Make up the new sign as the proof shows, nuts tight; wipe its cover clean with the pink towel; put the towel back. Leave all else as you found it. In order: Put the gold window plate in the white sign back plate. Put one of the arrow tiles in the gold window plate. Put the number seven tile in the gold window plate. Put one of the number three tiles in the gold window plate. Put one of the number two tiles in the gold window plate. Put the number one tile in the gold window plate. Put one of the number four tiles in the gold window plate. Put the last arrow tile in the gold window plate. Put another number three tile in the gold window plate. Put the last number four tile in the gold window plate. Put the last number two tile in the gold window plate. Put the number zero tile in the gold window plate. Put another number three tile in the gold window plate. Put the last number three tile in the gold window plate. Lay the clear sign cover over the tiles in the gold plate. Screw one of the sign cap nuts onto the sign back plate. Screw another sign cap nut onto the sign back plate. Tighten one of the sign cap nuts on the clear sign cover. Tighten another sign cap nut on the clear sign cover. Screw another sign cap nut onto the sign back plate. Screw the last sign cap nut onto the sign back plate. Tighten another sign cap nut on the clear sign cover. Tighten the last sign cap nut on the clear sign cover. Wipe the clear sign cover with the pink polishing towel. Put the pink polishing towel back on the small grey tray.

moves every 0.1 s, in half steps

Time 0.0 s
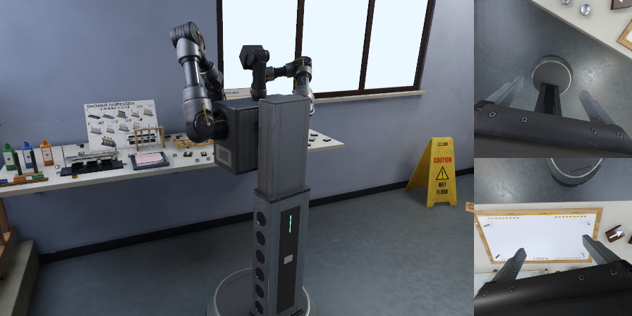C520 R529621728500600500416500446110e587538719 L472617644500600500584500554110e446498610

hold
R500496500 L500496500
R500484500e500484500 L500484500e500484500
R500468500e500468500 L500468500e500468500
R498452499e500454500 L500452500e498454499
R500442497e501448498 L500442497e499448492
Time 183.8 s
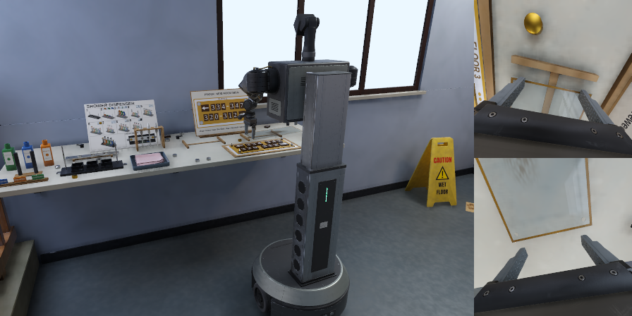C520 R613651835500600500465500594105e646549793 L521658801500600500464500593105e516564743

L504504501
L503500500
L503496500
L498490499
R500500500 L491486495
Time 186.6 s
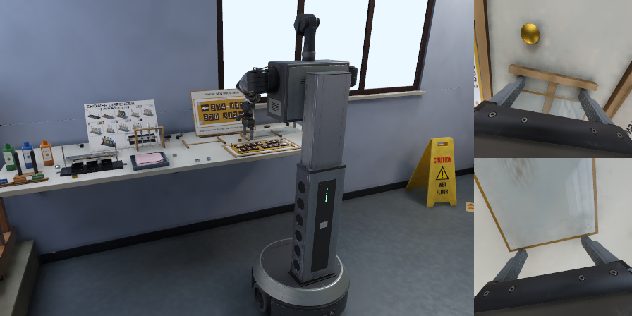C520 R611656835501600501465500594105e643553793 L517660799500600500465500594105e512564742

L512500504
hold
R487498497 L513496503
R487494497 L513490503
R487488497 L513484503
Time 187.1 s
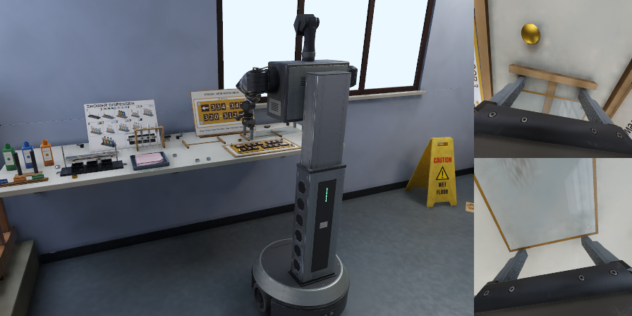C520 R611655835502600501465500594105e643553793 L517659799499600499465500594105e512564742

R487482494 L512478504
R487478494 L512472502
R487476494 L512464502
R487474494 L512460502
R484472488 L510460498
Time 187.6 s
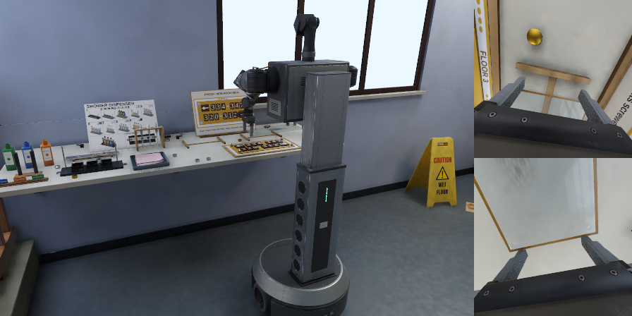C520 R611651834502600501465500594105e644550793 L517653799499600500465500594105e509558743

R484472482 L507462491
R478474473 L503466480
R476476466 L501470473
R471482456 L496476463
R469486449 L494480457
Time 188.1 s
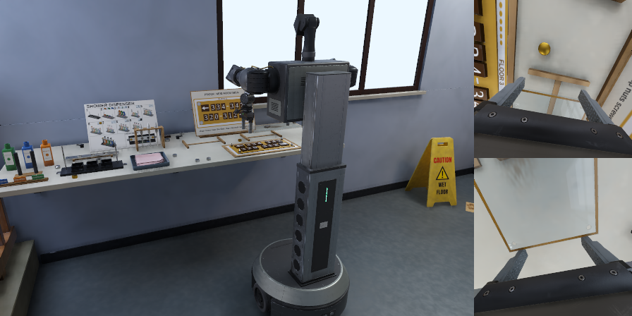C520 R609646828502600501465500594105e647545793 L515646793499600500465500594105e498550741

R466490440 L491484447
R464492433 L489488440
R462494426 L486494435
R459494423 L483496432
R459496423 L484496431
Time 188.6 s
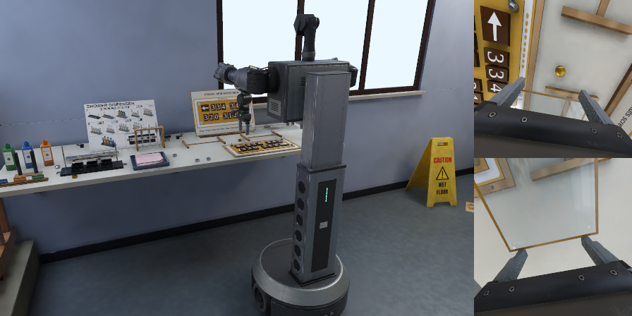C520 R603646813502600501465500594105e650544793 L509645778498600500465500594105e480546735

R459496423 L484496431
R460496422 L484496431
R460496422 L484496431
R459496423 L484496431
R460498425 L484496431
